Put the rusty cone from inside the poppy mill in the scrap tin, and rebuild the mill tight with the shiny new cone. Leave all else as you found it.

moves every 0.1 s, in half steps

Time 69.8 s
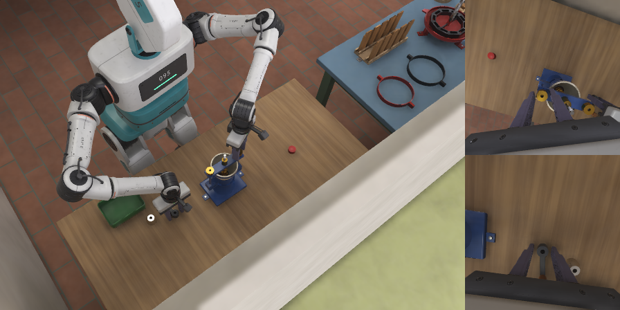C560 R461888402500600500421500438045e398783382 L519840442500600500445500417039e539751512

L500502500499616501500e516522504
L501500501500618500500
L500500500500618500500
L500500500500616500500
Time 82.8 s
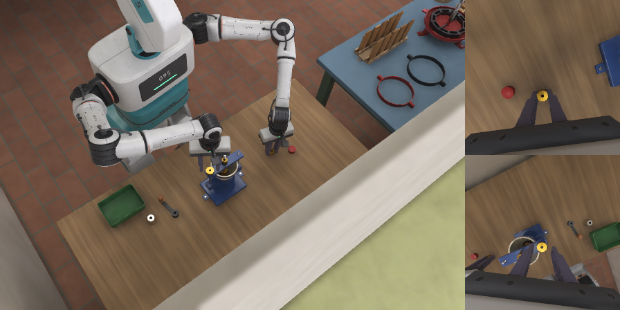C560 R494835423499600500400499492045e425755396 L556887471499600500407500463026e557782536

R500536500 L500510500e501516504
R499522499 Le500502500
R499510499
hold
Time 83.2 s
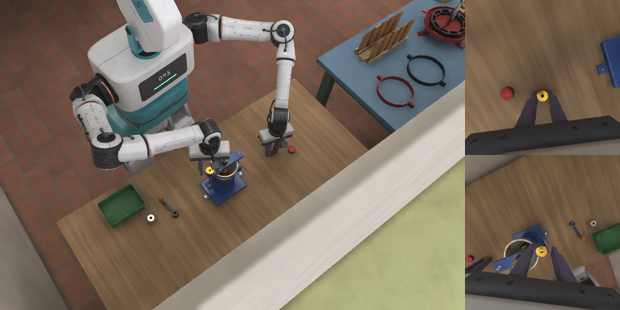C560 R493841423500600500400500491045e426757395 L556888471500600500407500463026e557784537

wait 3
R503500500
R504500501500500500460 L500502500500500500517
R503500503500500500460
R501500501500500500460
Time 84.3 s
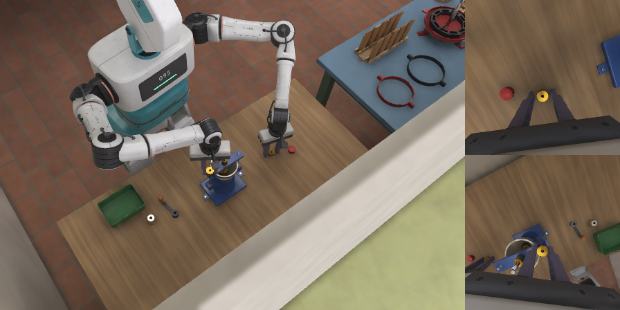C560 R494841424500600500400500491027e426757396 L556888471500600500407500464043e557784537

R500500500500454500500
R500500500500412500500
R501500499500394500500
R501500499500390500500e499516493
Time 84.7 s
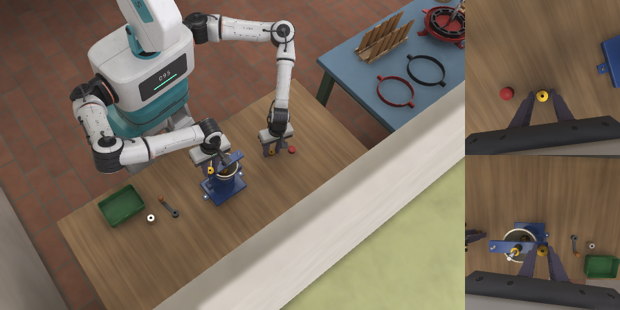C560 R494841424500600500420500440026e426761394 L556888471500600500407500464043e557784537

R501500499500390500500
R501500499500390500500
R503500500500390500500
R503500500501390499500
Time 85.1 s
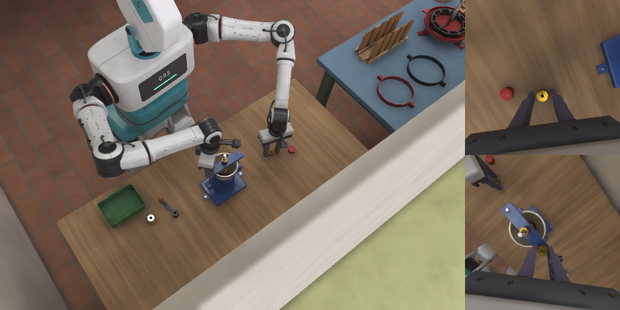C560 R494841423500600500491500400026e426765393 L556888471500600500407500464043e557784537

R501500501501390499500e497512494
R501500501500390500500
R501500501500390500500
R501500501501390499500
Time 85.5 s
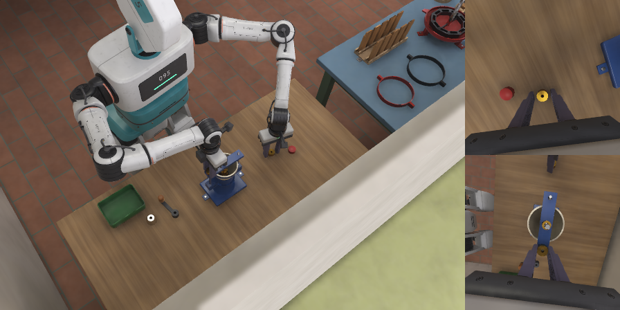C560 R494841423500600500568500427026e426768392 L556888471500600500407500463043e557784537

R501500501500390500500
R501500501500390500500
R501500501501390501500e501508499
R500500503501390501500
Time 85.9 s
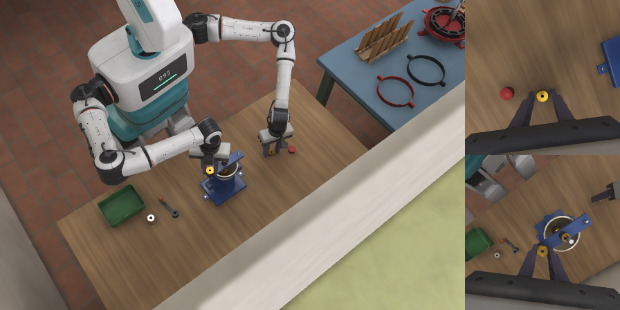C560 R494841423500600500600500502026e426771391 L556888471500600500407500463043e557784537

R500500503500390500500
R500500503500390500500
R500500503500390500500
R499500501500390500500
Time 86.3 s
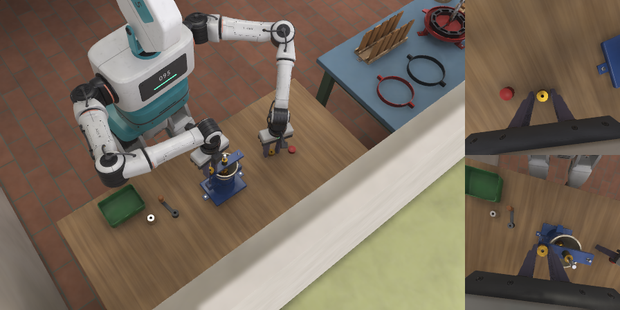C560 R494840423500600500565500576026e426774390 L556888471500600500407500463043e557784537

R499500501500388500500e503506500
R499500501500396500513
R499500501500436500500
hold
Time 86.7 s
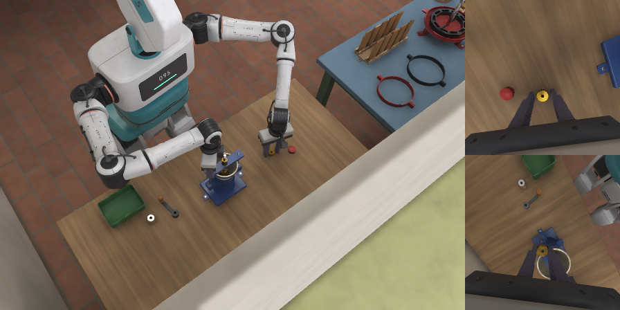C560 R494840423500600500504500600026e426776390 L556888471500600500407500463043e557784537

hold
R500500500500508500500
R500500500500550500500
R500500500500594500500
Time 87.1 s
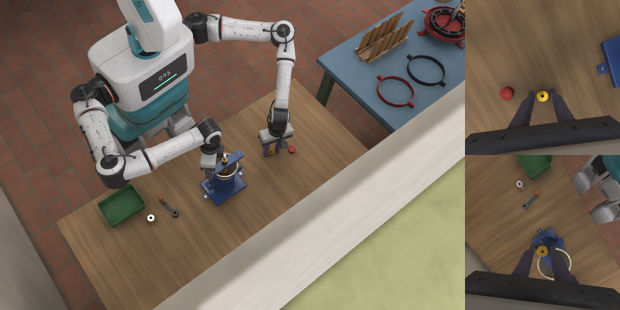C560 R494840424500600500517500599039e426776390 L556888471500600500407500463043e557784537

R500500500500614500500e500484503
R500500500500618500500
R500500500500618500500
R500500500501616501500
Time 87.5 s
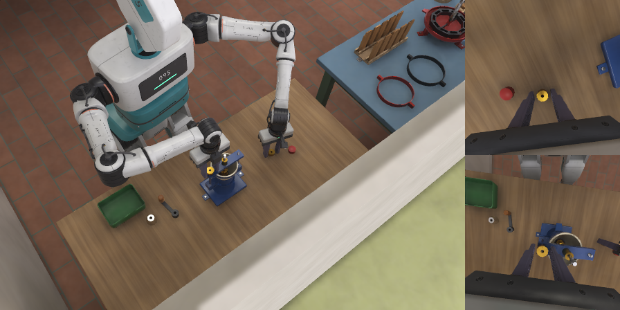C560 R494841424500600500587500550039e426773390 L556888471500600500407500463043e557784537

R500500500500616500500e497484503
R500500500500618500500
R500500500500618500500
R500500500500618500500
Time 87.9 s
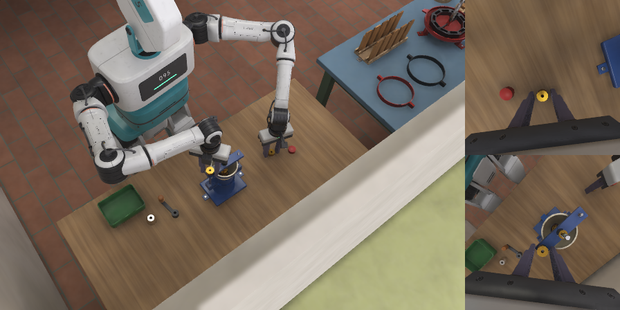C560 R494840424500600500593500464039e426770391 L556888471500600500407500463043e557784537

R500500500500616500500e499482504
R501500499500616500500
R500498500499618499500
R500500500499618499500
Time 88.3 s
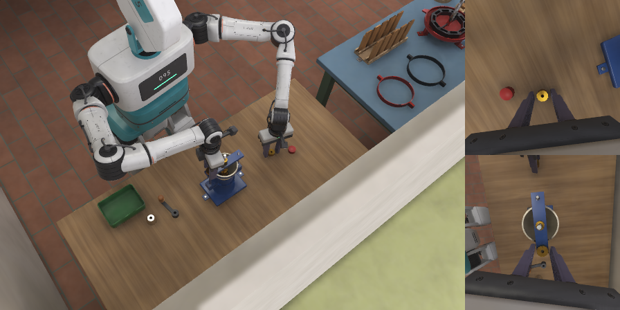C560 R494840424500600500530500405039e426766392 L556888471500600500407500463043e557784537

R500500500500618500500e497480506
R500500500501616499500
R500498500500616500500
R500500500500618500500
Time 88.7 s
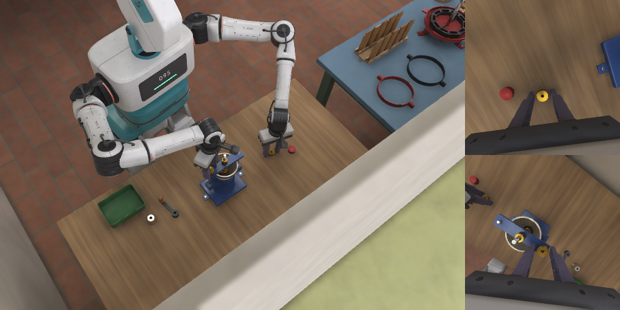C560 R494840424500600500444500417039e426762393 L556888471500600500407500463043e557784537

R500500500500618500500e503476511
R500500500500616500500
R500500500500616500500
R500500500500618500500
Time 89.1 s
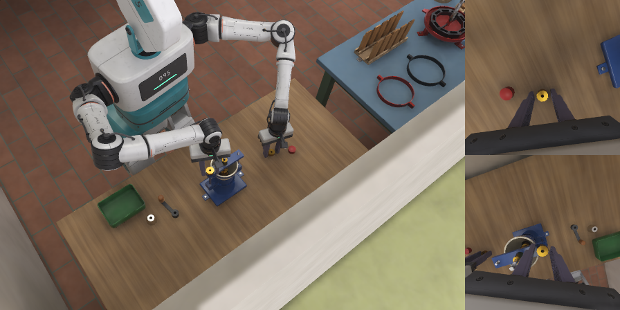C560 R494840424500600500400500491039e426757395 L556888471500600500407500463043e557784537

R500500500500618500500
R500500500500608500461e501472516
R500500500500566500500
R500498500500524500500
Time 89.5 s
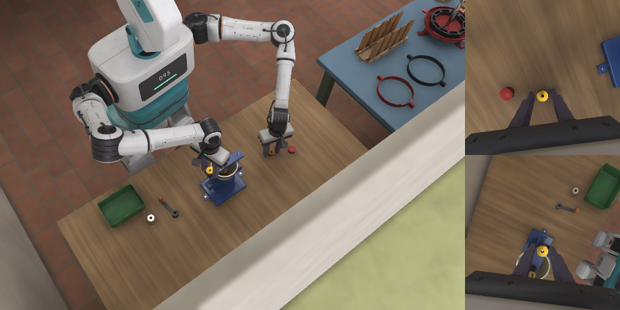C560 R494840424500600500420500560039e426752398 L556888471500600500407500463043e557784537

R500500500
hold
hold
R500500500500490500500
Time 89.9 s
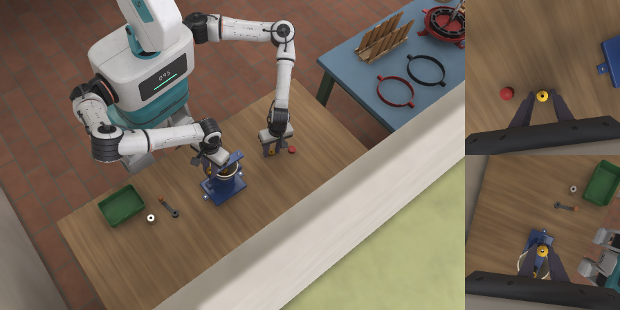C560 R494840424500600500422500562027e426752398 L556888471500600500407500463043e557784537

R500500500500450500500
R500500500500406500500
R500500500500386500500
R500500500500384500500
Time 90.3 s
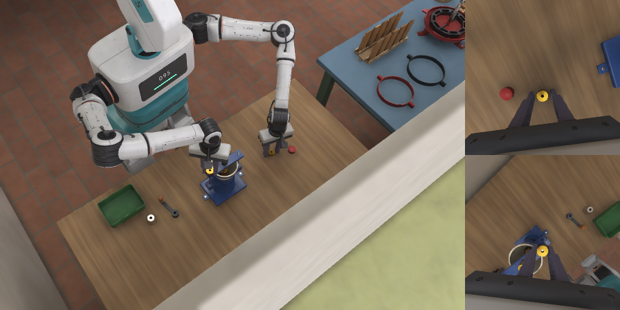C560 R494840424500600500400500507027e426757396 L556888471500600500407500463043e557784537

R500500500500384500500
R500500500500382500500
R500500500500382500500e501518493
R500500500500382500500
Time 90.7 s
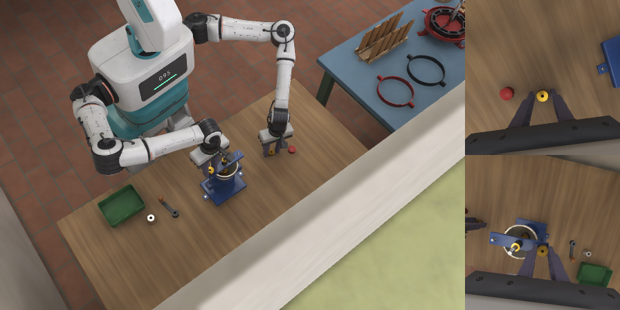C560 R494840424500600500432500427027e426762393 L556888471500600500407500463043e557784537

R500500500500382500500
R500500500500384500500
R501500501500384500500e501514496
R501500501500382500500
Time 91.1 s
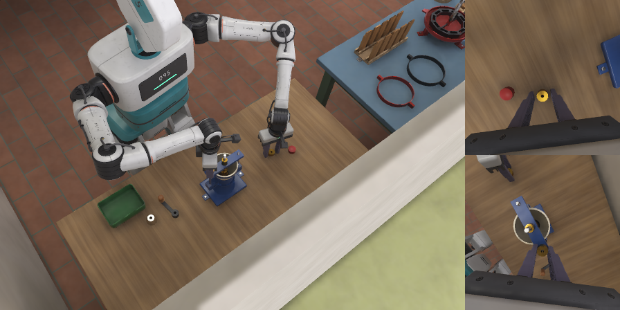C560 R494840423500600500514500401027e426766392 L556888471500600500407500463043e557784537

R501500501500382500500
R500500500500382500500
R500500500500382500500
R500500500500384500500e500510497
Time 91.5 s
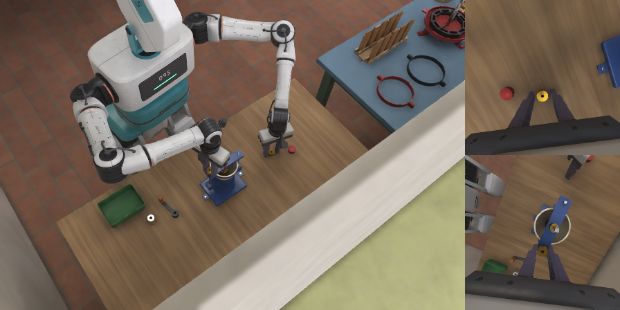C560 R494840424500600500587500450026e426770391 L556888471500600500407500463043e557784537

R500500500500384500500
R500500500500382500500
R500500500500382500500
R500500500500382500500
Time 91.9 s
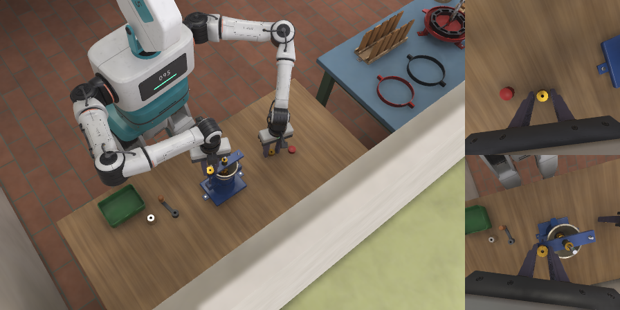C560 R494840424500600500593500536026e426773390 L556888471500600500407500463043e557784537

R500500500500382500500e503508500
R500500500500384500500
R500500500500384500500
R500500500500390500513
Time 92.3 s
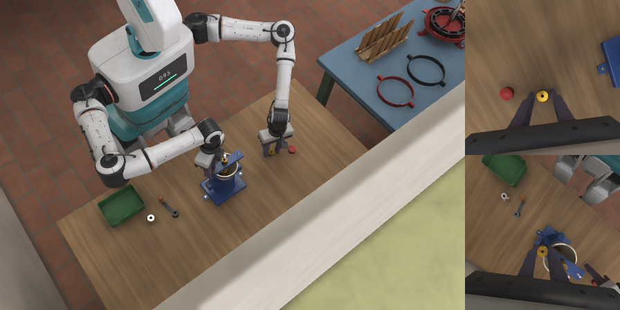C560 R494840423500600500531500595026e426775390 L556888471500600500407500464043e557784537

R501500501500432500500
R501500501500476500500
hold
hold
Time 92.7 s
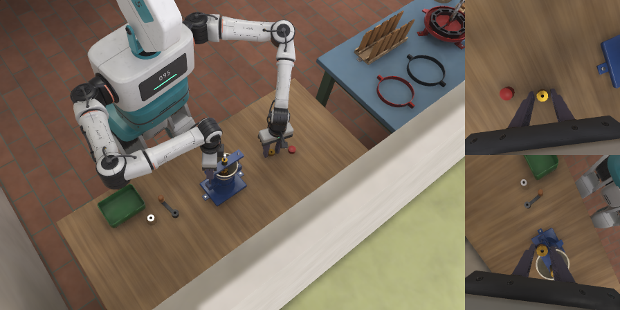C560 R494840424500600500500500600039e427776390 L556888471500600500407500463043e557784537

hold
R500500500500550500500e499488501
R500500500500600500500
R500500500500616500500
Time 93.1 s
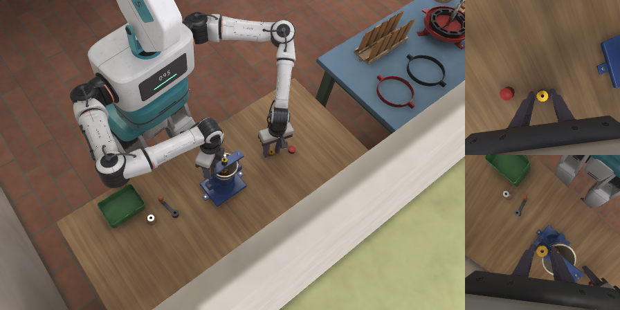C560 R494840424500600500547500588039e427775390 L556888471500600500407500463043e557784537

R500500500500618500500
R500500500500618500500
R500500500500616500500e497482503
R500500500500616500500
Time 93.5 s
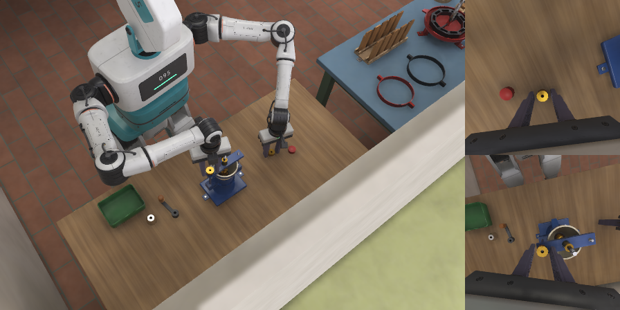C560 R494840424500600500598500519039e426772391 L556888471500600500407500463043e557784537

R500500500500618500500
R499500499500618500500
R500500500500618500500
R500500500501618499500e499482504
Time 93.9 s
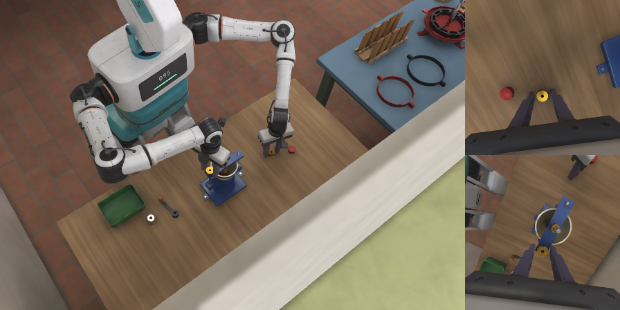C560 R494840424500600500576500435039e426769391 L556888471500600500407500464043e557784537

R500500500500616500500
R500498500500616500500
R500500500499618499500
R500500500500618500500
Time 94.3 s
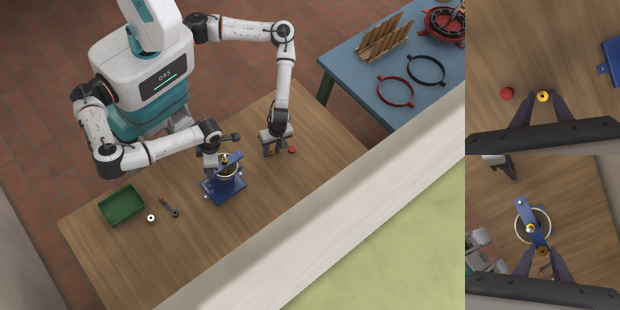C560 R494840424500600500497500400039e426766392 L556888471500600500407500463043e557784537

R500500500500616500500e499478507
R501500499500616500500
R500500500500618500500
R500500500500618500500
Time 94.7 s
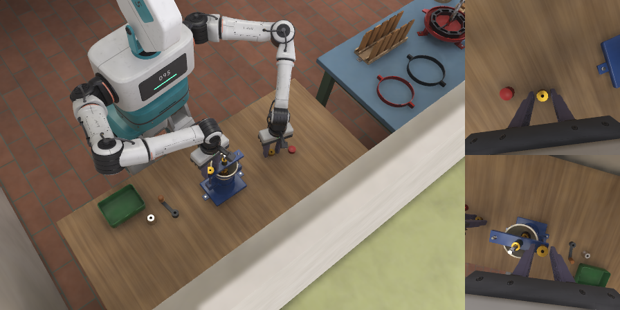C560 R494840423500600500420500440039e426761394 L556888471500600500407500463043e557784537

R500500500500616500500e500474511
R500500500500616500500
R500498500500618500500
R500500500500618500500
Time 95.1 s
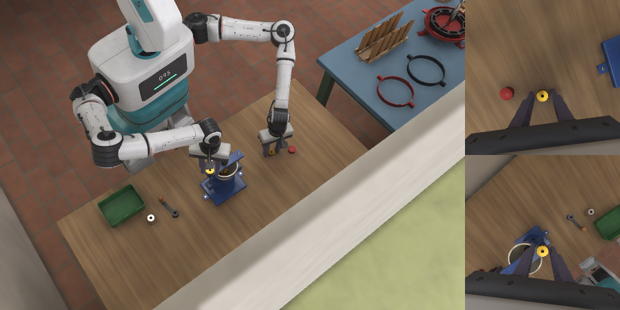C560 R494840423500600500403500525039e426756396 L556888471500600500407500463043e557784537

R500500500500608500461
R499500501500568500500
hold
R500500500
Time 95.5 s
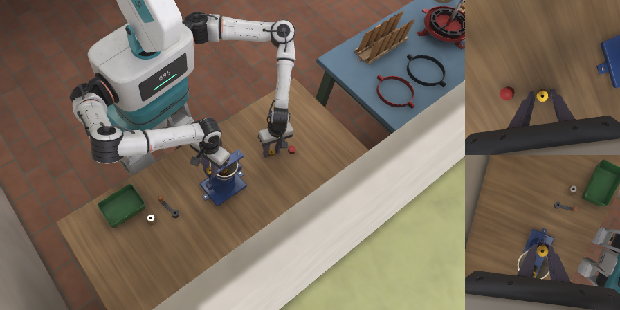C560 R494840424500600500422500562027e426753398 L556888471500600500407500463043e557784537

hold
hold
R500500500500492500500
R500500500500450500500
R500500500500406500500
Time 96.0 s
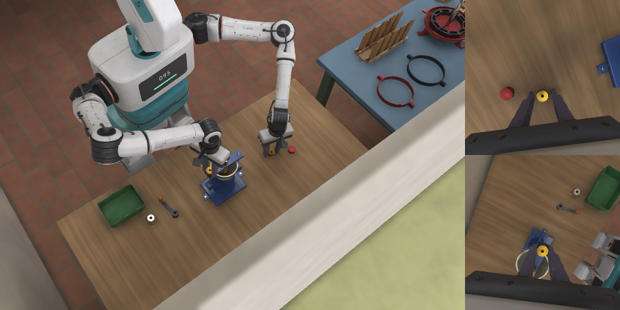C560 R494840424500600500412500548027e426754397 L556888471500600500407500463043e557784537

R500500500500388500500
R500500500500384500500e503520492
R500500500500382500500
R500500500500382500500
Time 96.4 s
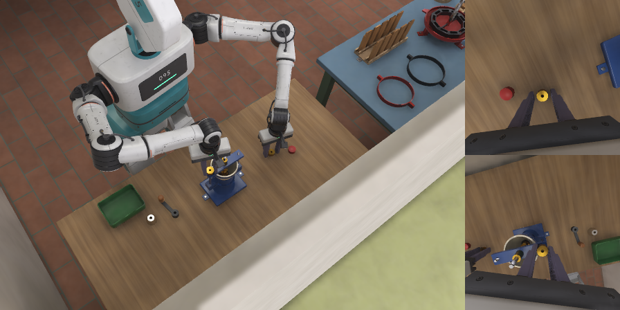C560 R494840424500600500407500464027e426759394 L556888471500600500407500463043e557784537

R500500500500382500500
R500500500500382500500
R500500500500384500500e501514496
R500500500500384500500
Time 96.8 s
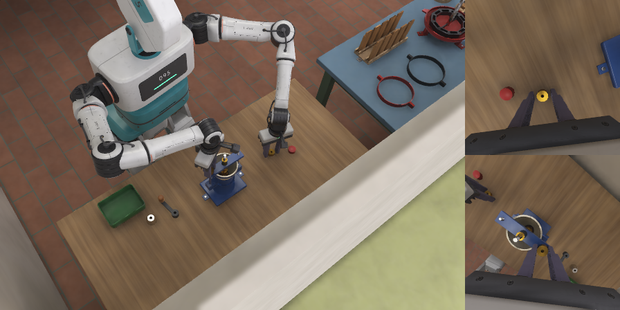C560 R494840423500600500470500405027e426764393 L556888471500600500407500463043e557784537

R501500501500382500500
R501500501500382500500
R501500501500382500500
R501500501500382500500
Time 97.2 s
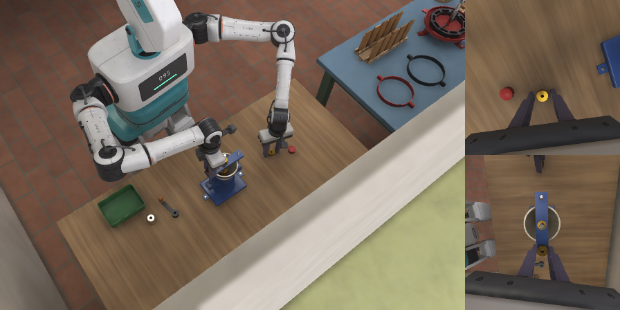C560 R494840423500600500556500417027e426768392 L556888471500600500407500464043e557784537

R501500501501384499500e500510497
R501500501501384499500
R501500501500382500500
R500500500500382500500
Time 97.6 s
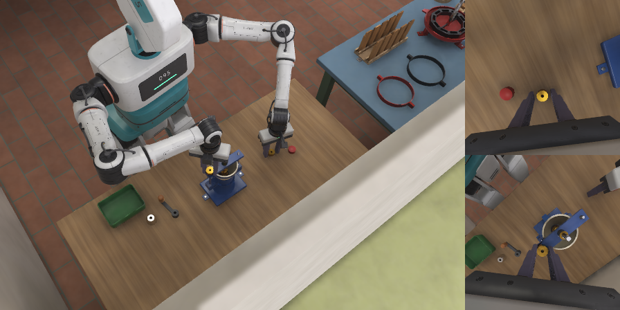C560 R494840423500600500600500492027e426771391 L556888471500600500407500463043e557784537

R500500500500382500500
R500500500500382500500e501508499
R500500500500382500500
R500500500500382500500
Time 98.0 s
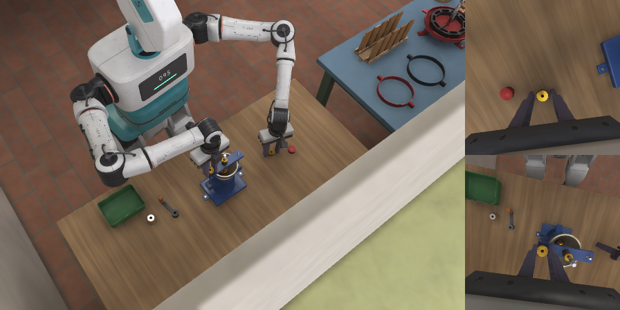C560 R494840423500600500568500573026e426774390 L556888471500600500407500463043e557784537

R500500500500384500500
R500500500500392500513
R500500500500432500500
R500500500500476500500
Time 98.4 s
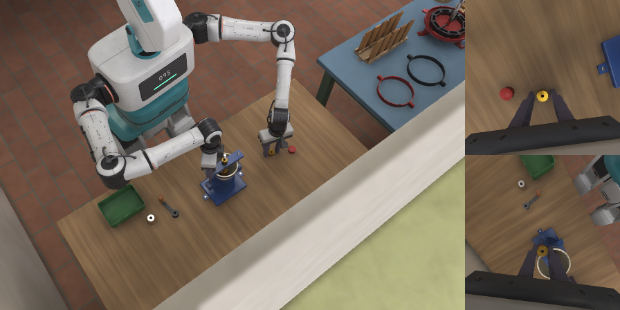C560 R494840423500600500502500600032e427776390 L556888471500600500407500463043e557784537

hold
R500500500500508500500
R500500500500550500500e499488501
R500500500500594500500
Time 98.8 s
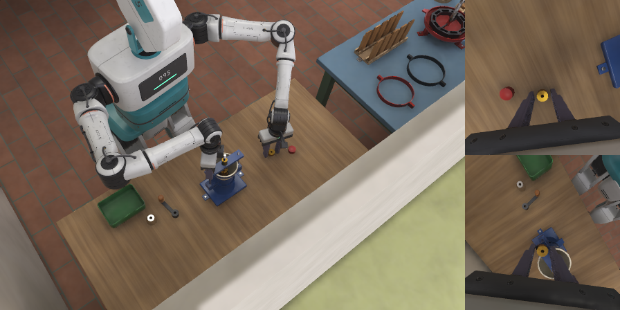C560 R494840423500600500516500599039e427775390 L556888471500600500407500463043e557784537

R499500501500614500500
R501500501500618500500
R500500500500618500500
R500500500500618500500e497484503
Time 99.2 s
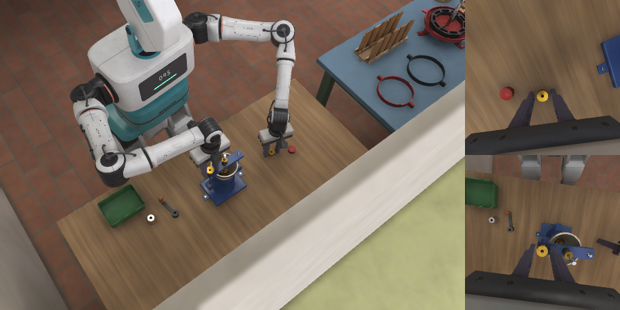C560 R494840424500600500587500550039e427773390 L556888471500600500407500463043e557784537

R500500500500616500500
R500500500500616500500
R500500500501618499500
R500500500500618500500e497482503
